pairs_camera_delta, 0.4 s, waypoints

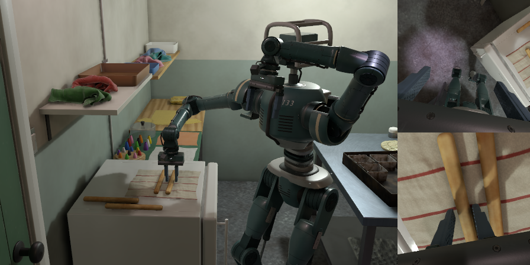R -121 206 1740, 0 95 30, -100 -2 8, 31. L 208 -72 1285, -14 97 22, -59 -26 76, 110. Base. Camera 773, 0 -95 -32

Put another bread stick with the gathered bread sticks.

R: position x=-3 y=-43 z=-20 rotation rx=+0.3 ry=+3.4 rz=+1.8 grip=+3 | base forward=+0 left=+0 turn_left=+0.0
